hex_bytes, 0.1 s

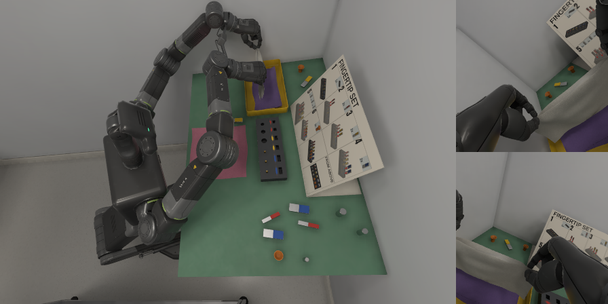R 31 667 655, 26 92 28, 96 -26 -2, 0, tips 16 40 122, 16 56 124, 7 45 63, -10 43 56, -22 42 51. L 27 668 845, 27 96 9, -96 27 0, 0, tips 17 -41 122, 17 -55 124, 7 -45 63, -10 -43 56, -22 -42 51. Base. Camera 846, -13 89 45, 99 14 0

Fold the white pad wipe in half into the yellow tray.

7FC87B83C7EB8057F6FFF8008008008008008008008008008008008008008008007FF77E83C8127F5804FFF800800800800800800800800800800800800800800800800800800
